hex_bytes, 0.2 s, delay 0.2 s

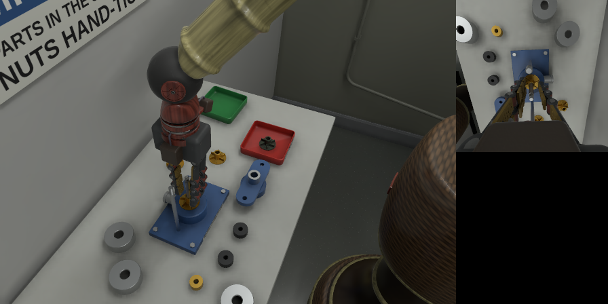R -81 582 437, -1 100 0, -91 -1 42, 29. Camera 670, 0 73 68, 100 0 0

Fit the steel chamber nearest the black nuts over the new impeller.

8237DD5D18097FC800726
